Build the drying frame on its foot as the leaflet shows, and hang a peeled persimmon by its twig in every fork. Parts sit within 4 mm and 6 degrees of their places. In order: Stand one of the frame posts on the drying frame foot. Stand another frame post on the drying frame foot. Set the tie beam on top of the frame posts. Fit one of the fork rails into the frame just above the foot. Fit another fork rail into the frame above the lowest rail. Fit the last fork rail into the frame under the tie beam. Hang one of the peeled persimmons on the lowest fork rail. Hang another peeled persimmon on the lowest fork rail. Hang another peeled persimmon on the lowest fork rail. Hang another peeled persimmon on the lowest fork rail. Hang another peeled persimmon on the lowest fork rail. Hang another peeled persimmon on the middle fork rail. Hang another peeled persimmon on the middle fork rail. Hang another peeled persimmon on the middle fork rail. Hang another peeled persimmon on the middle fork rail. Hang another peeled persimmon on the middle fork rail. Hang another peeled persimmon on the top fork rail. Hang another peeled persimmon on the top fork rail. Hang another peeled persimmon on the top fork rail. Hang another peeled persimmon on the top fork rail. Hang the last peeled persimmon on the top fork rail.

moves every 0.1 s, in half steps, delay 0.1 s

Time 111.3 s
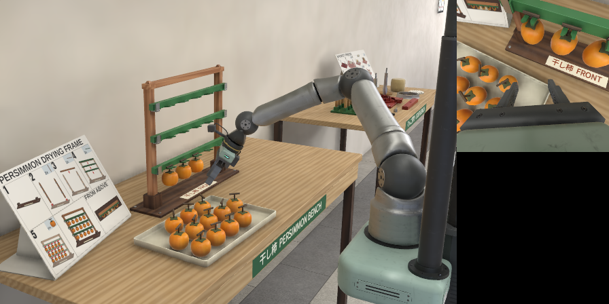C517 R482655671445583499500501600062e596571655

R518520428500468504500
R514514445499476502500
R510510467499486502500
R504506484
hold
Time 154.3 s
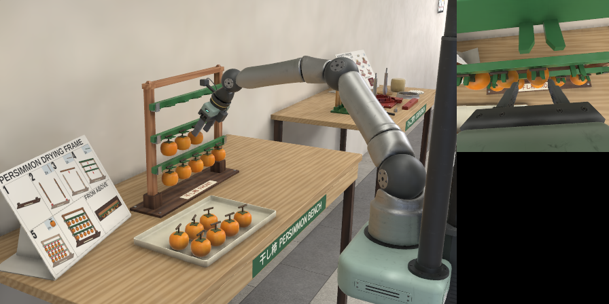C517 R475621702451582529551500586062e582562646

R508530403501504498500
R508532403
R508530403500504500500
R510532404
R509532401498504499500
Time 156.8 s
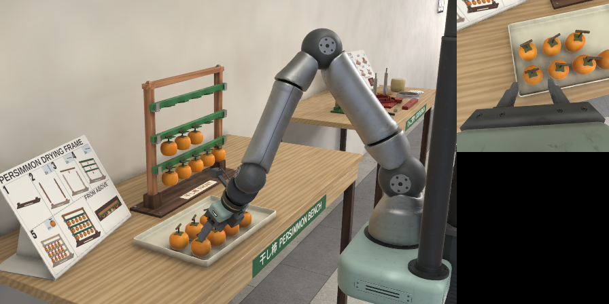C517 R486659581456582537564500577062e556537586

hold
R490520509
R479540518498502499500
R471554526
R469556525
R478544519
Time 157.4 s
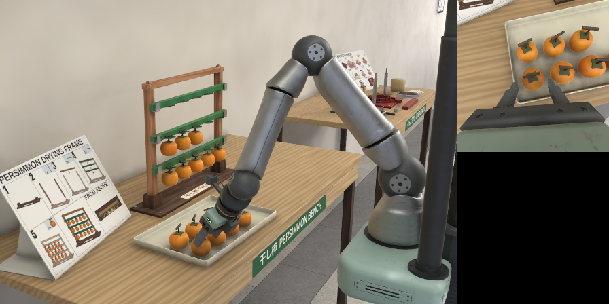C517 R481668586457582537565500576062e547545590

R488524510500498500497
R494510504
R497504503500500500497
hold
R500500500500500500497
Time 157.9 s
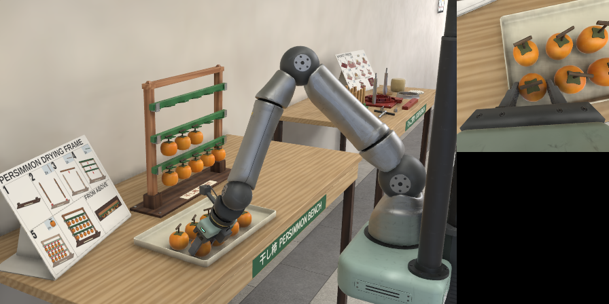C517 R478673588456582537564500576056e544548592

hold
R500500500500500500497
hold
hold
R500486500500500500497
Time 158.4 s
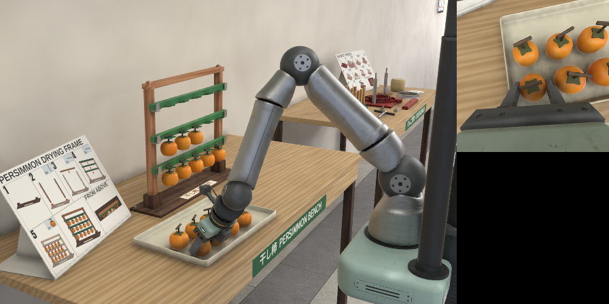C517 R478673588456582537564500576052e544548592

R500466500
R501440503
R500424511
R502428535
R502444558
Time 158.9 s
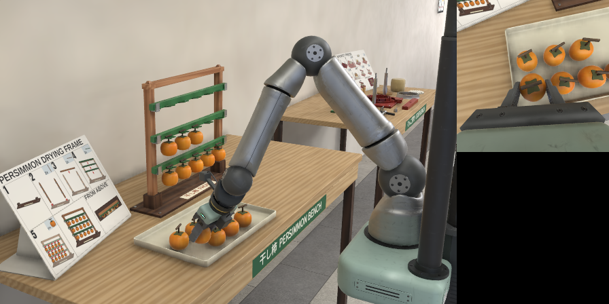C517 R478661589456582537564500576051e553540590

R504462582
R505474596500502500500
R507478603
R507478603e530494535
R507478603
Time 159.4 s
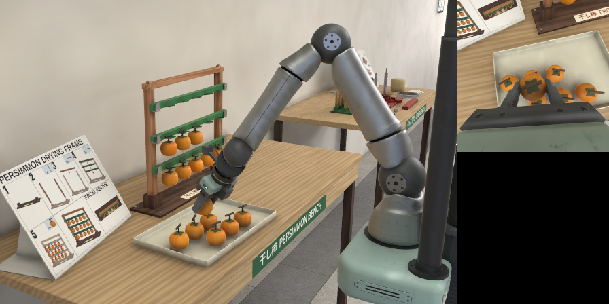C517 R480651612457582537565500576051e564534595

R507478603500502500500
R505478600
R505476602
R507478603
R507478601502502501500
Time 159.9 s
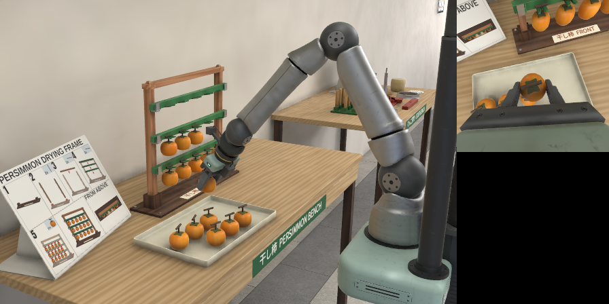C517 R482644643457582537566500575051e572535607

R507478603e526516557
R505478602
R507476603
R505476600
R507478603
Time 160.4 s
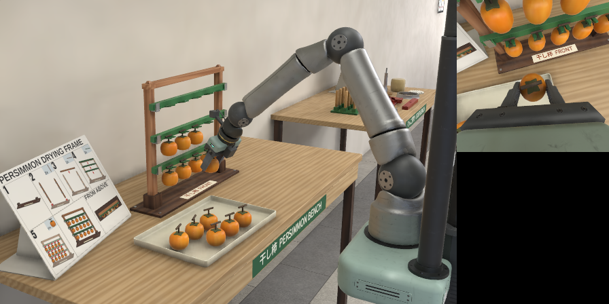C517 R483639668458582538566500575051e578539620

R507480603
R505478600499502502500e525542560
R505476600e521546557
R507478603e513548552
R505478600502500501500e506550547
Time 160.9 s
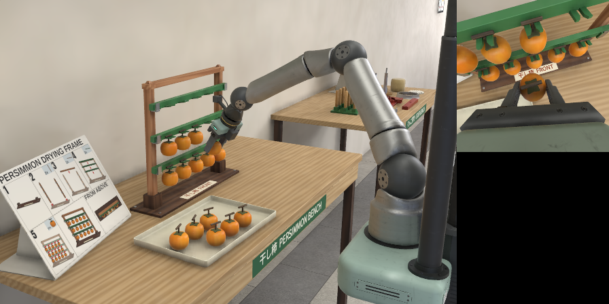C517 R485632699457582538567501574051e585553639

R506480598e501552543
R506480588502502501500e494550538
R503484565e492538527
R502490541e493524514
R502496518
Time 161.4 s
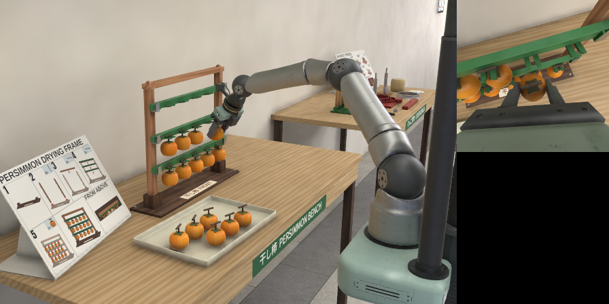C517 R487627721458582538567500574051e585563648

R500498504
hold
hold
R489500507
R476502512
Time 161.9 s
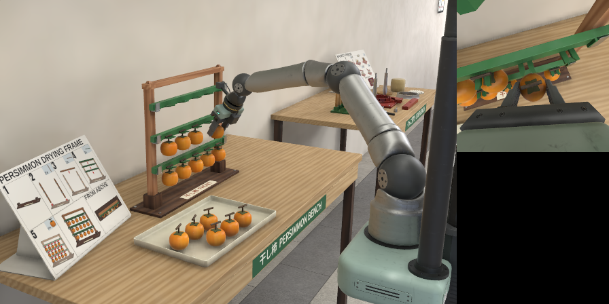C517 R487627724458582539568500574051e583566649

R471506515
R473504516501500503500
R474502514
R479504511
R487506506
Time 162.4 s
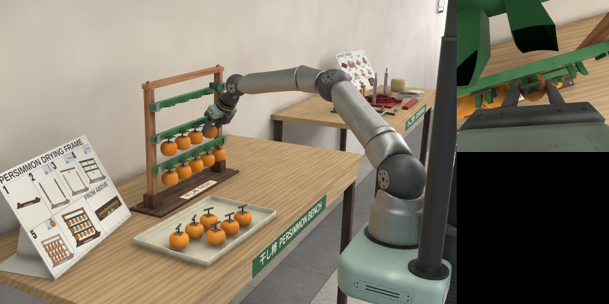C517 R479628728457581539568501574051e576573650

R497504503500500500500
R498502499
R498502499
hold
hold
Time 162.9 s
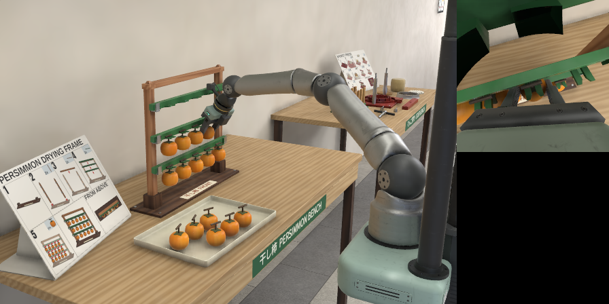C517 R478629728457581539567500574051e575574650

R500500500500500500511
hold
hold
hold
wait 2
R509482493
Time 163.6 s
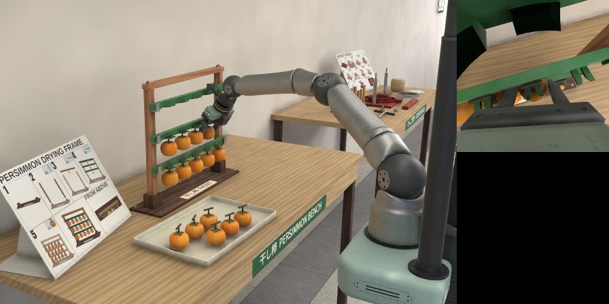C517 R478629728457581539567500574062e575574650

R520464480
R526456458
R526466441500502500500
R520494422500506500500
R513520407502508501500e520432452
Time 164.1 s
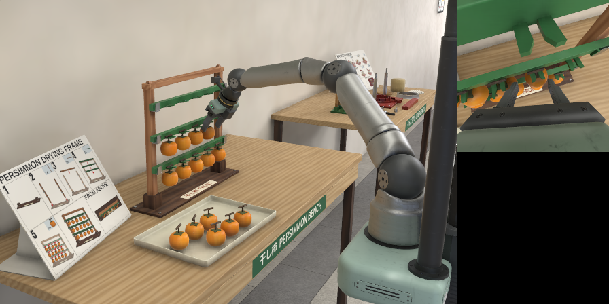C517 R483621720457581540568500573062e582562645

R510532399502508501500e509438448
R510532399500508500500
R507532400500508500500
R507532400500508500500
R509532401500508500500
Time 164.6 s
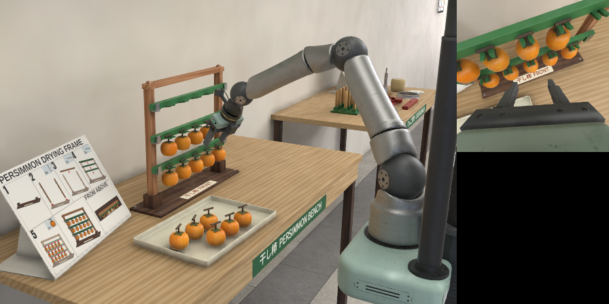C517 R486628693459580544574500568062e583544629

R508532398500508500500
R508532398500508500500e473470435
R509530401502510501500e477476440
R508532403502510501500
R507532400500508500500
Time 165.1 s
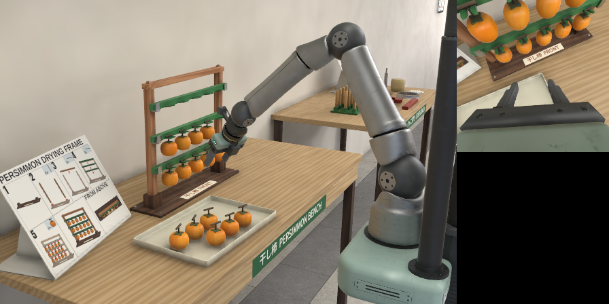C517 R488637665462579548579500562062e576534610

R507532400500508500500
R508532398502510501500
R507532400502510501500
R509532401500508500500
R509534401500508500500
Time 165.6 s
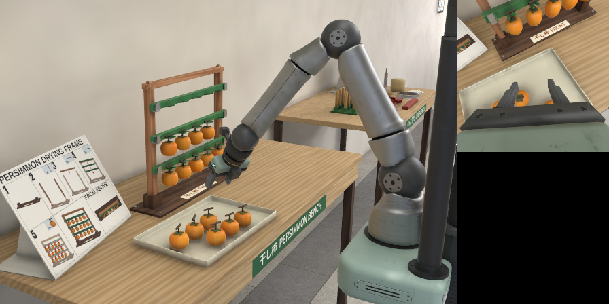C517 R490647634466578553584500554062e568532597

R508534398502508501500
R508532398502508501500
R509532401500508500500
R508530405500508500500e458520480
R507528413502508501500
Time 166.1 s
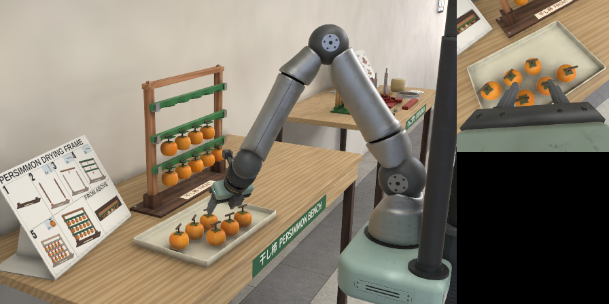C517 R493655609469577556587500549062e560535591

R505522436
R503514458500502500500
R503506482
R500502496500502500500
R500500500
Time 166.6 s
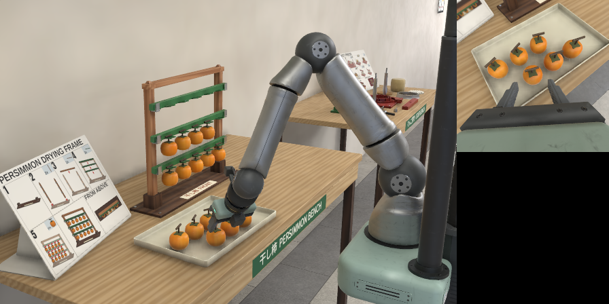C517 R494660594471577558589500545062e553539586

hold
R499502502
R493518514
R486536527
R482550538
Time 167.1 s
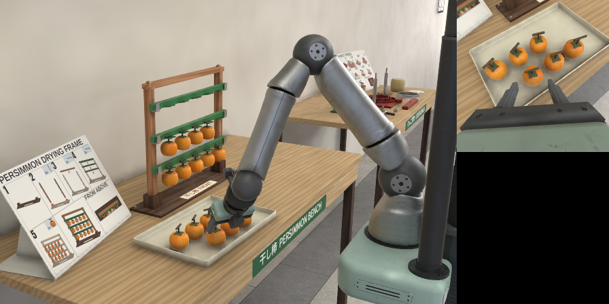C517 R493663596472577558590500544062e551540587

R481552540
R484540530
R491522518500498500497
R497510507500498500496
hold
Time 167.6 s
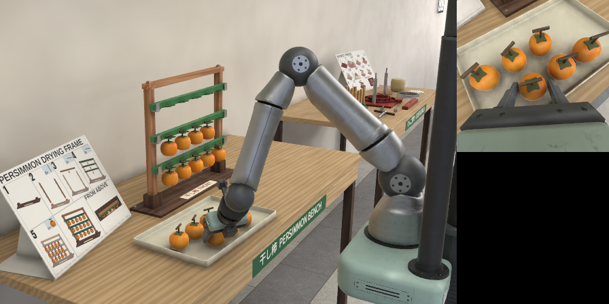C517 R489673604471577558589500545058e543548592

R498502499500500500497
hold
R500500500500500500497
hold
hold
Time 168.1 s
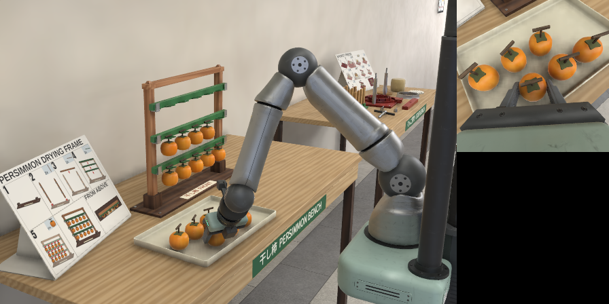C517 R489673604471577558589500545053e543549592

R500500500500500500497
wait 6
R500484500
R499464502
R500440504
R500422511
